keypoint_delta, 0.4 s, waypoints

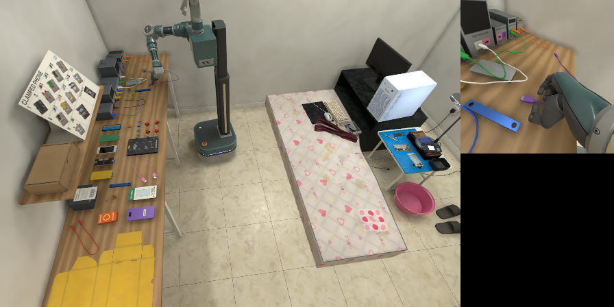R -653 1274 1693, -41 91 -1, -19 -8 98, 12, tips 17 28 106, 17 66 108, 6 43 74, -10 40 66, -21 39 59. Base. Camera 1305, -1 80 60, 100 1 0

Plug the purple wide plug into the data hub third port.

R483535518508500485499501473t500500500i500500500m500500500r500500500l501500499
